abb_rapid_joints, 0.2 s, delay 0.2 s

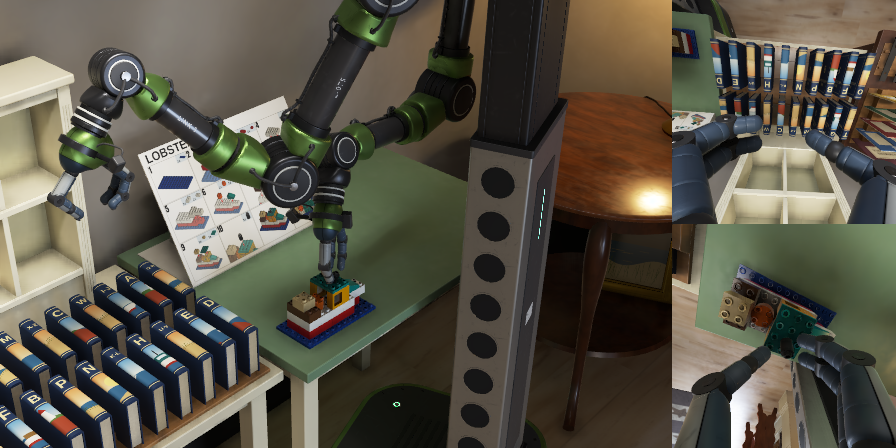R joints -72 0 94 23 -63 147, 174 206 863, -6 -4 -100, 20 -98 2, 29, tips 0 -23 145, 12 23 146, -12 23 147. L joints 43 21 115 -18 -98 -160, 425 585 1128, 0 0 -100, 33 95 0, 42, tips 0 30 130, 12 -29 130, -12 -29 130. Torso joints 731. Base. Camera -534 1718 1967, 36 -78 -51, -91 -42 1
T_ROB_R: MoveAbsJ [-71.7,0.2,94.3,23.3,-62.9,146.9], vmax, fine, tool0;
T_ROB_R: g_MoveTo 29.0;
T_ROB_R: Set_thumb [0.0,-23.4,145.4];
T_ROB_R: Set_index [11.5,22.6,146.5];
T_ROB_R: Set_middle [-11.5,22.7,146.6];
T_ROB_L: MoveAbsJ [42.8,20.7,114.7,-17.7,-98.4,-160.3], vmax, fine, tool0;
T_ROB_L: g_MoveTo 41.6;
T_ROB_L: Set_thumb [0.0,29.9,129.9];
T_ROB_L: Set_index [11.5,-28.7,130.4];
T_ROB_L: Set_middle [-11.5,-28.8,130.5];
Set_torso [731.2];
Set_base [0.0,0.0,0.0];

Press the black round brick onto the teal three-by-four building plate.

T_ROB_R: MoveAbsJ [-71.2,-5.5,102.0,21.4,-62.2,145.6], vmax, fine, tool0;
T_ROB_R: g_MoveTo 29.6;
T_ROB_R: Set_thumb [0.0,-23.7,145.3];
T_ROB_R: Set_index [11.5,23.0,146.4];
T_ROB_R: Set_middle [-11.5,23.1,146.6];
T_ROB_L: MoveAbsJ [42.8,20.7,114.8,-17.8,-98.4,-160.3], vmax, fine, tool0;
T_ROB_L: g_MoveTo 42.1;
T_ROB_L: Set_thumb [0.0,29.8,129.8];
T_ROB_L: Set_index [11.5,-28.8,130.2];
T_ROB_L: Set_middle [-11.5,-28.8,130.1];
Set_base [0.1,0.0,0.0];
